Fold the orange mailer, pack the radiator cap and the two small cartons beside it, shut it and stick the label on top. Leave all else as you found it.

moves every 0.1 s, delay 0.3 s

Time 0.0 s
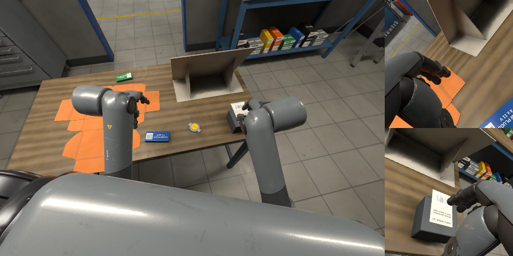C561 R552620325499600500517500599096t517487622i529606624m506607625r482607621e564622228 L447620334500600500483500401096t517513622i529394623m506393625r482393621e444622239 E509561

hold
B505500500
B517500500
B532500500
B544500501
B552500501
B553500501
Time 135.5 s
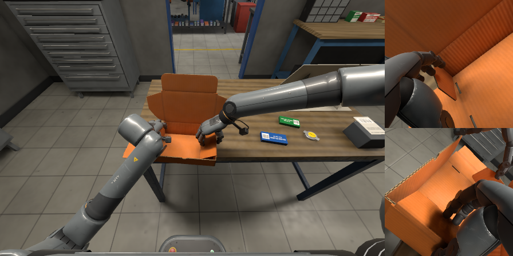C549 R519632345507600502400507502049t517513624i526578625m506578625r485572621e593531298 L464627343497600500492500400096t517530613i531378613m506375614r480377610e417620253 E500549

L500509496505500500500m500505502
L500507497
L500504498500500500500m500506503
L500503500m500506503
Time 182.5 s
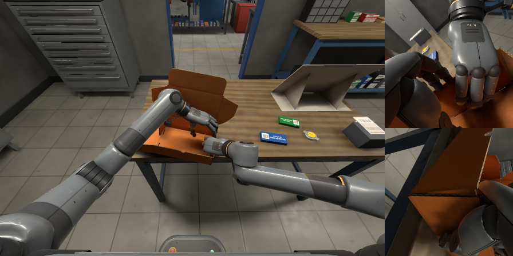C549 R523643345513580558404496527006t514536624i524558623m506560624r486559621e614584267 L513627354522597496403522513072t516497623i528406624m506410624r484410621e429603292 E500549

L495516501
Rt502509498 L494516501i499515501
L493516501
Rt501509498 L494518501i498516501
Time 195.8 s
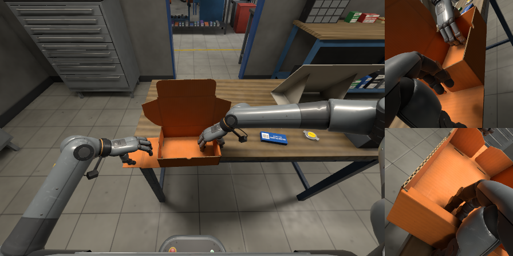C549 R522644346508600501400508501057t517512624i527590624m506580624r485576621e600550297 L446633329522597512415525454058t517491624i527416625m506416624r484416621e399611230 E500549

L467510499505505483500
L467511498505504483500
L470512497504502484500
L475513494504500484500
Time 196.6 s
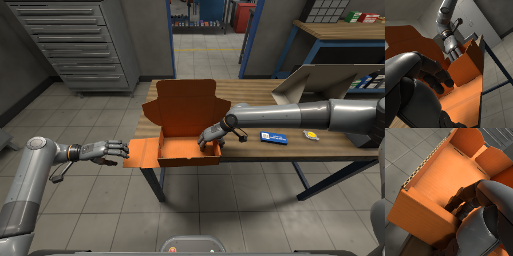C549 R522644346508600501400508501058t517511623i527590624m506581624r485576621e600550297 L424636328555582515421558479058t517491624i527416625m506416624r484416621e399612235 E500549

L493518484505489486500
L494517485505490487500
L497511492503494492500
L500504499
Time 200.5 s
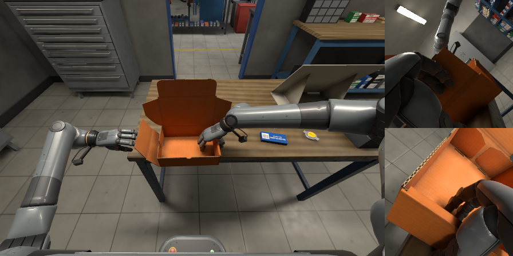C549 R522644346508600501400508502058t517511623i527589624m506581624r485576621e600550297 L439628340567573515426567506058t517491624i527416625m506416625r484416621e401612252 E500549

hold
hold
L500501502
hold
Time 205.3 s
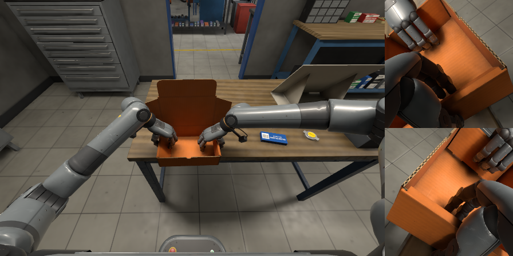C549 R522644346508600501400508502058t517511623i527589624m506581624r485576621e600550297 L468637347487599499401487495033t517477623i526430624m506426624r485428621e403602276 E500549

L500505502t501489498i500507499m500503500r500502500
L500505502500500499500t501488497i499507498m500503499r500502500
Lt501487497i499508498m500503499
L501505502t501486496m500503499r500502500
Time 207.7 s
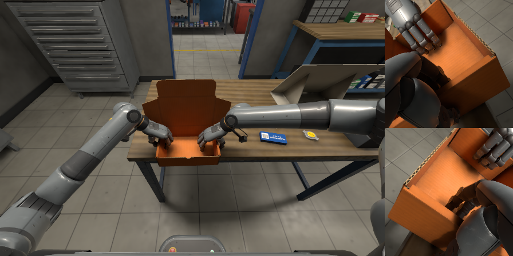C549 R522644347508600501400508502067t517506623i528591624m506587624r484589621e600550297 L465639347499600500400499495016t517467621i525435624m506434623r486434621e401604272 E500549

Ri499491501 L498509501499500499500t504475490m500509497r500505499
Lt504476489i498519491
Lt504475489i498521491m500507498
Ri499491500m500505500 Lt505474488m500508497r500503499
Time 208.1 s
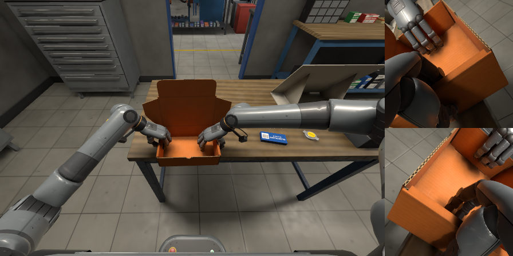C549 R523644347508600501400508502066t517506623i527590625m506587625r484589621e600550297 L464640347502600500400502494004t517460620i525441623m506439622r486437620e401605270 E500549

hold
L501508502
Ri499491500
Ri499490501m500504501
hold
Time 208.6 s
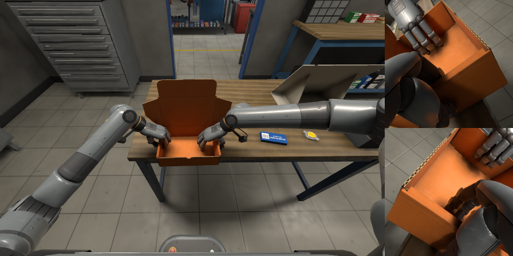C549 R522644347508600501400508502066t517506623i527589625m506588625r484589621e600550297 L464639347503600500400503495003t517460620i525441624m506439623r486438620e401605270 E500549

Lt504477490i499518493r500504499
L501505502t503484494i499514495m500506498r500503499
Ri499490500m500503501 L501502502501500500500t502491498i499510497m500504499r500502500
L501502501507500501500t502495499i500508497m500503499
Ri499489500 L501503499514499503500t501496499i500506498m500502499r500501500
L500504499518498504500t501497499m500501499
L500504499518497503500t501498499i500505498
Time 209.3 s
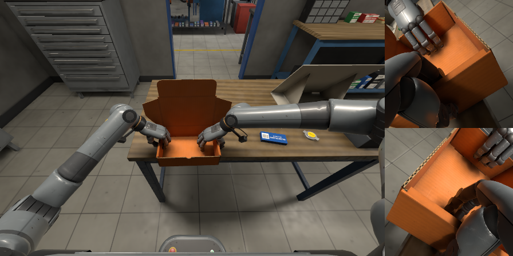C549 R522644346508600501400508502066t517506623i527589625m506589625r484589621e600550297 L464639346503600501400503495004t517461621i525441624m506439623r486438620e401605270 E500549

L500505499518497503500t501497499i500507498m500503499
L500505499519498503500t501497500i500506499
Ri499489500 L500506499519499502500i500505499m500502500
L499509499519500501500
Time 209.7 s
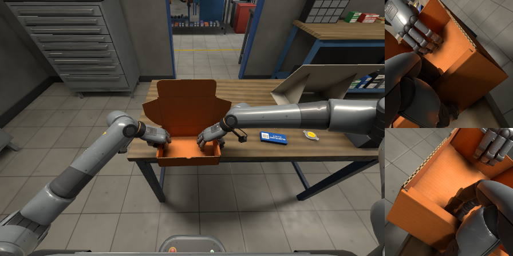C549 R522644346508600501400508502066t517506623i527589625m506588625r484589621e600550297 L464639346499598522400501493006t517462622i525441624m506439623r486438621e397607260 E500549

L499512500517500501500
Ri499488500 L499514500514500501500i500504499
L499514501510500501500t501497499
L499512501507500501500
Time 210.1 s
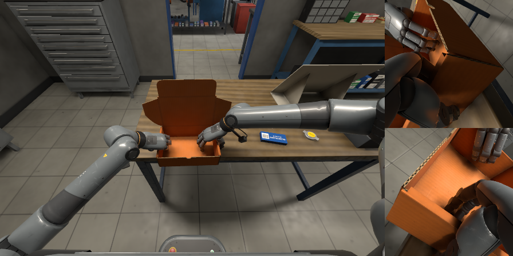C549 R522644346508600501400508502066t517506623i527589625m506588625r484589621e600550297 L464640346496586551400501491006t517463623i525442624m506440623r486438621e396609247 E500549

L499512501t501496499i500505499m500502499
Lt501494498i500504499m500500501
Rm500502501 L498511501502500500500
hold
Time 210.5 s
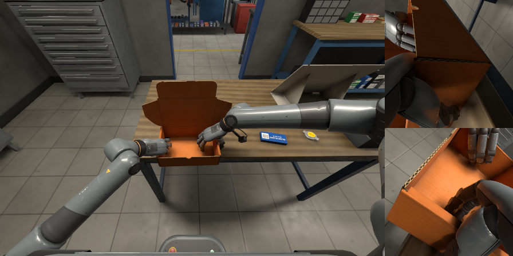C549 R522644347508600502400508502066t517506623i527588625m506589624r484589621e600550297 L464642346496577564400502491006t517464623i524442624m506440623r486438620e398611240 E500549

hold
R506509500 L500506502501500500500t501495499i500503499
R506504500 L501502502500500500500t500498500i500501500
R504499500i499494500 L501500502t500501500i500499500m500499500r500499500
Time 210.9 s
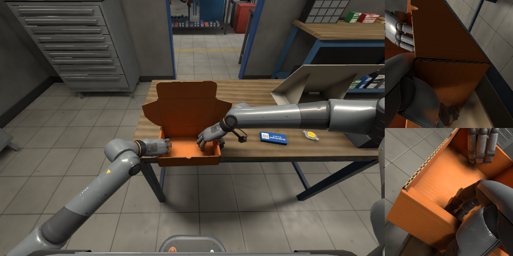C549 R522644346508600502400508502066t517506623i527587625m506588624r484589621e600550297 L464642346495577563400502490006t516463622i524442624m506439624r486439620e398611240 E500549

R503495501500500497500i501506500m500499501 L501499502501500500500t500501500i500498500m500498500r500498500
R502495504503500499500i501510500m500498500 L504498502496500501500t500502500i500498500m500497500r500497500
R499497508506500500500m500498499 L507498502491501501500t500502500i500497500m500497500r500497500
R499500510508500501500m500498499 L505498502488501501500t500506500i501493500m500494500r499494500e503500522
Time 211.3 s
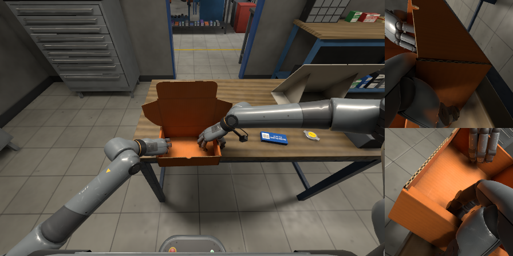C549 R523643345510599501401510502062t517506623i526577625m506592625r484589621e600549296 L464642345495578562401502490008t516464623i525442625m506439624r486438620e398611240 E500549

R498500510508500502500i500502500 L502497502487500501500t501514500i501488500m500490500r499489500e502499522
R498500509507500502500m500499500 L501497502487500501500t501518500i502484500m500485500r499485501
R498500508507500501500 L501497502487500502500t501519500i502482500m500483500r498483501
R499501505505500501500 L501498502487500502500t500516500i502484500m500485500r499485500
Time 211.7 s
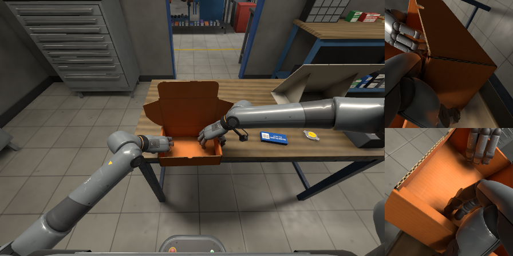C549 R523642348510599508401510502066t517506623i527587625m506589625r484589621e601548295 L466642345494585552400499491015t516468623i525438624m506435624r486434620e398611246 E500549

L501498502487500501500r499492500
L501498501487500501500
L501498501487500501500
L501499501487500501500
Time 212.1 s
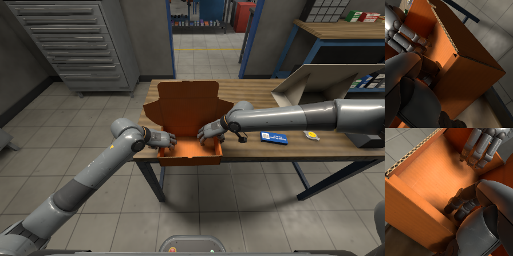C549 R523641352508598518400508503066t517506623i527588625m506588624r484589621e601548295 L466641345492593534401494491056t517489623i527417625m506416624r484415621e399609257 E500549

L501499502487500501500
L502499502487500502500
Rt500499500 L502499502489500501500
L500501506497500500500
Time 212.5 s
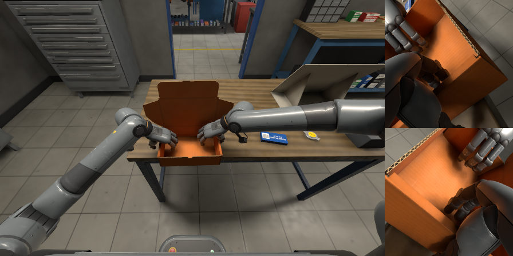C549 R523642352508598518400508503066t517506623i527588625m506588624r484589621e601548295 L467640345490598515401491493066t517494623i527412624m506412624r484412621e401606266 E500549

R500500500 L499503510507500499500
L500504511511500498500
R500500501 L500503511511500498500
R500500505 L500502512507500499500
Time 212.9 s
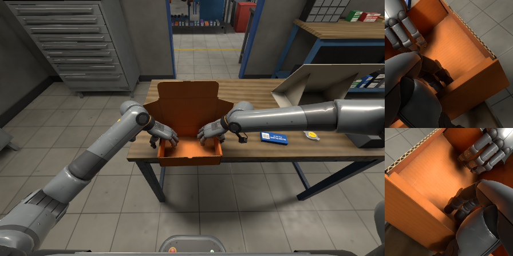C549 R523642352508598518400508503066t517505623i527588625m506588624r484589621e601548294 L467640346488599502401489494066t517494623i527412624m506412624r484412621e404605273 E500549

R500500510e494499505 L500501513
R500500516 L500501517501501500500
R500500520500501500500 L500501521
R500501521 L500500523500501500500
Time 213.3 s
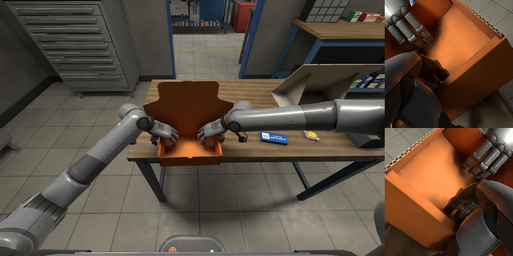C549 R523641353508598518400508503066t517505623i527588625m506588624r484589621e601548295 L467641352491598516401492493066t517494623i527412624m506412624r484412621e404606271 E500549

R500501522500501500500 L500499524500501500500
R501500522 L500499524
R501500522500501500500 L500500523501501500500
R501500521500502499500 L500500523
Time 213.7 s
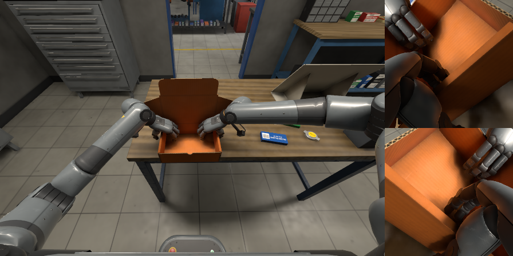C549 R523642361508598518400507504066t517505623i527588625m506588624r484589621e598550298 L468641361491598516400492494066t517494623i527412624m506412624r484412621e407604277 E500549

R500500520 L501500522500501500500
R500500512 L500500513
R500500504 L500500504
hold
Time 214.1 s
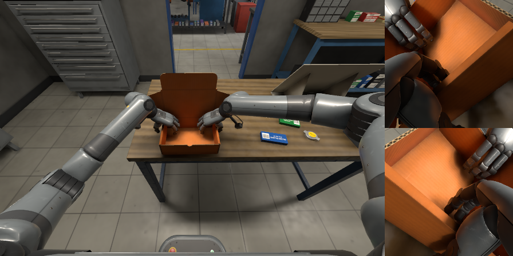C549 R523642370508598517400507505066t517505623i527588625m506588624r484589621e593554301 L468641370491598517400492496066t517494623i527412624m506412624r484412621e412600285 E500549

hold
hold
hold
L499500499
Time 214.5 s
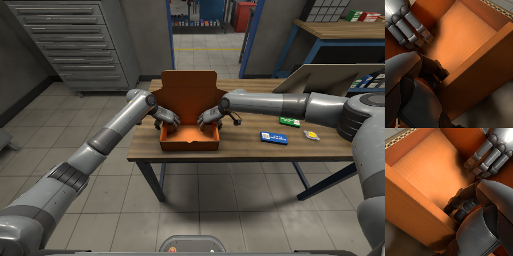C549 R523642374509598517401508506066t517505623i527588625m506588624r484589621e591555302 L468641374492598516400492497066t517494623i527412624m506412624r484412621e414599288 E500549

R501500500 L499499498
hold
hold
hold
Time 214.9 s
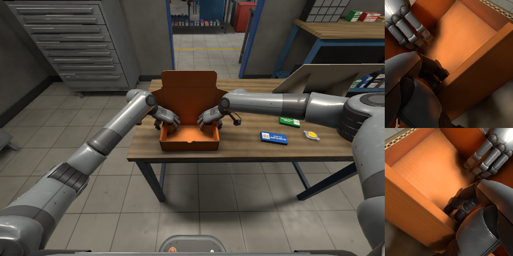C549 R523642374509598517401508506066t517505623i527588625m506588624r484589621e591555302 L468641374492598517400492496066t517494623i527412624m506412624r484412621e413599288 E500549

R500480492t500506500i500495500m500494500r500495500e508483496 L501500492496500501500
R500460483t500512500i499489500m500489500r501490500e516470490 L502500484491500502500
R500453479500501501500t500512500i499489500m500488500r501489500e519469486 L502500480490500502500
R500458479500502502500t500511500i499488500m500488500r501488500e517473485 L503500481490500502500
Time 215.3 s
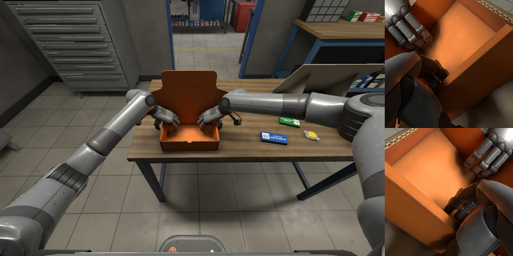C549 R523641373509598517401508506066t517505623i527588625m506588624r484588621e591555302 L468641374491598516400492496066t517494623i527412624m506412624r484412621e413599288 E500549

R499466482499507504500t500509500i500495500m500495500r500495500e517480484 L502503488493499502500
R499473485498513507500t500502500i499494500m500495500r501494500e517482482 L501506496496499501500
R500477486498516509500t500502500i500497500e516485482 L500508498
R500479486498516509500m500499500 L500508498
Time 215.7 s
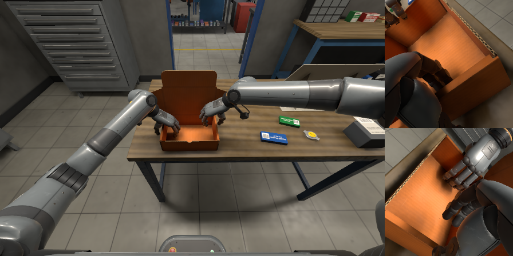C549 R523622365508598518401506510038t517519624i526574625m506573625r485575621e599542297 L468641366488599502401488498066t517494623i527412624m506412624r484412621e413599288 E500549

R500480486498516509500t501511498i499493498m500497499
R499480487498516509500t500501500i500499500m500499500 L499508499
R499481487498516509500t499500500i500501500 Li500498501m500498501
R499480488498516509500
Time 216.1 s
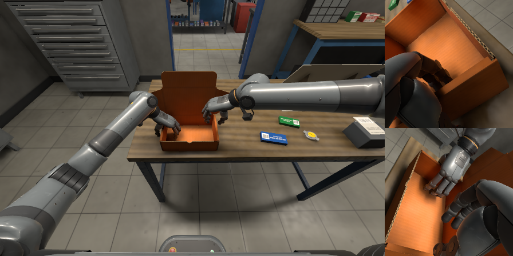C549 R523612359499599515406494533032t517522624i526570625m506571625r485571621e606536288 L469643365489599500401489497064t517494623i527414624m506413624r484412621e414599288 E500549

R498480491498516509500m500501500 Lm500497501
R496480495498516508500t500499500i500501500 Li500497500
R495481501501516506500 L500508499500501502500
R493480506504517504500 Li500496500m500497501
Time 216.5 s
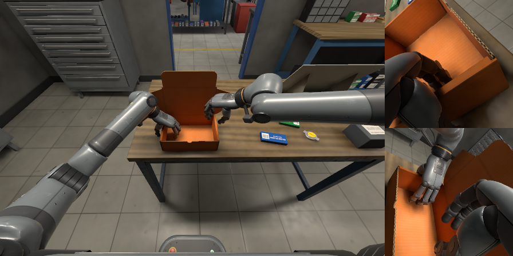C549 R522603353489598514418483555029t517524623i526569625m506570625r485571621e612533279 L469643365489599500401489497065t517494623i527414625m506413624r484412621e414599288 E500549

R490479512506517504500
R489478516506517504500 Lm500496501
R488479518506517503500 Li500495500
R488479518506518503500e489502518
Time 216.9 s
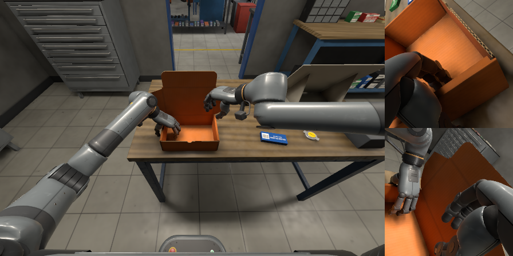C549 R519593354485597521436475573030t517523623i526570625m506570624r485571621e615536275 L469643365489599500401489497065t517494623i527414625m506413625r484412621e414599288 E500549

R488479517506518503500e486501520
R489478517506517503500 Lm500495500
R488479518506517503500 Li501495499
R488479518506517502500 Li501494499
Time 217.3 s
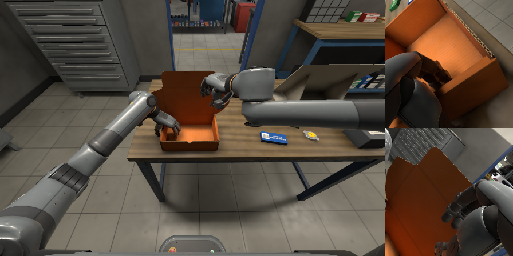C549 R514583361488594533459465584031t517523623i526570625m506570624r485571621e612539282 L469643365489599500401489498065t517494623i527413625m506413625r484412621e414599288 E500549

R488479518506517502500 Lm500496501
R489481519506516502500
R490485524505514502500
R493491528503511502500e475498517
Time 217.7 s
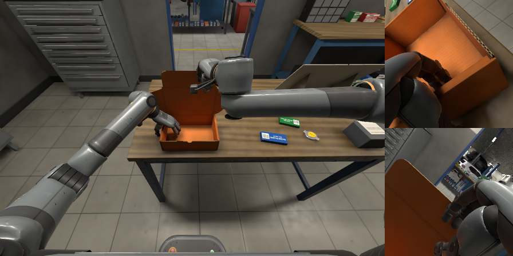C549 R510573369494590544483456588031t517523623i526570625m506570624r485571621e604540292 L469643365489599500401489498066t517494623i527413624m506412624r484412621e414599288 E500549

R495503527e483500511 L500508499
R498515523501501500500
R501521517
R501522511
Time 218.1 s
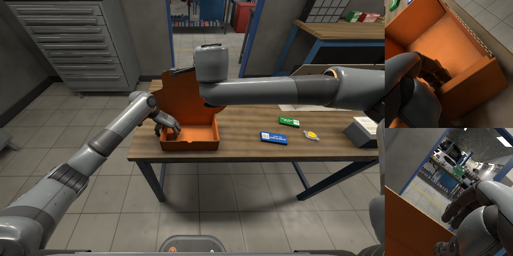C549 R506568380501587550501450587031t517523623i526570625m506570624r485571621e593539301 L469643365489599501401489498066t517494623i527411624m506412624r484412621e414599288 E500549

R501515506
Li500497501
R500502501 Lm500496502
hold
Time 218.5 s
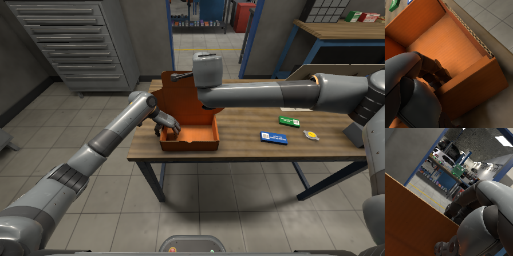C549 R506576386501586550501450586031t517523623i526570625m506570624r485571621e589543303 L469643365489599501401489498066t517494623i527411624m506412624r484412621e414599288 E500549

hold
hold
R500501502 Lm500496501
R500501503 Li500497499
hold
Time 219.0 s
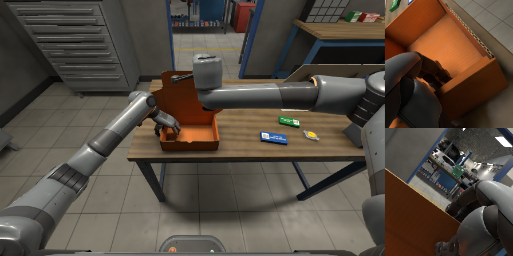C549 R506576386501586551501449586031t517523623i526570625m506570624r485571621e589544304 L469643365489599501401489498066t517494623i527412625m506412625r484412621e414599288 E500549

hold
hold
Rt500502500i500498500m500497500r500496500 Li500499500m500495501
Rt500504500i500496500m500495500r501494500
Rt500504500i500496500r501494500 Li500500499
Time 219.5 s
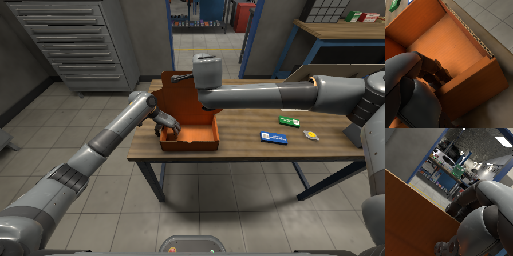C549 R506576386501586550501450586031t517523623i526570625m506570624r485571621e589544304 L469643365489599501401489498066t517494623i527410625m506413625r484412621e414599288 E500549

Rt500504500i500495500m500495500r501494499
Rt500503500i500495500m500495500r501494499 Li500501500
Rt500503500i500495500m500495500r501494500 Lm500494501
Rt500503500i500495500m500495500 Li500501501
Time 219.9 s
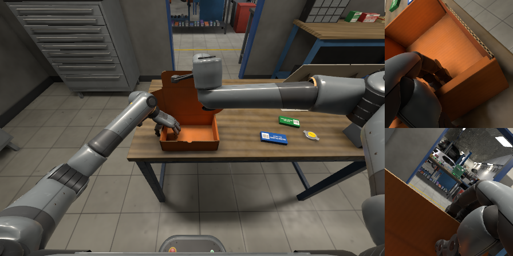C549 R506576386501586550501450586023t517527623i525566625m506566624r486565621e589544304 L469643365489599501401489498066t517494623i527410624m506413624r484412621e414599288 E500549

Rt500504500i500495500m500495500r500495500 Li500502501
Rt500504500i500495500m500495500r501494500
Rt500504500i500495500m500495500 Lm500494501
Rt500504500i500495500m500495500r500496500 Li500503500
